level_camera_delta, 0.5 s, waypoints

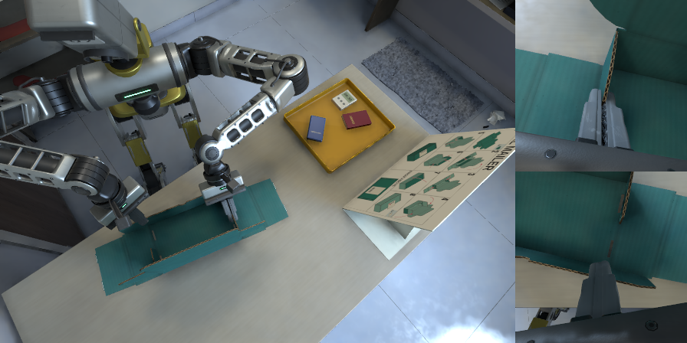R -258 746 169, 22 96 -19, -66 0 -75, 0. L -32 811 196, 27 73 -62, -92 0 -40, 2. Base. Camera 854, 4 92 38, 100 -5 0

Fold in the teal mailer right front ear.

R438545512502501503500 L500500500500500500498
